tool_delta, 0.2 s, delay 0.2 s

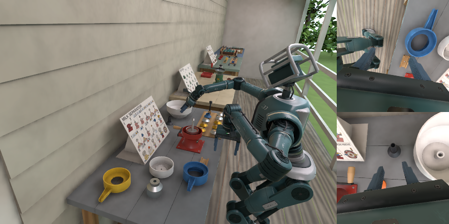R 132 643 1530, -57 81 10, 12 -4 99, 46. L 299 576 886, 0 100 1, -95 -1 33, 85. Base. Camera 1497, 2 40 92, 100 -4 0

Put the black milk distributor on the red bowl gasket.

R522506533479506527500 L500500500 B500500500
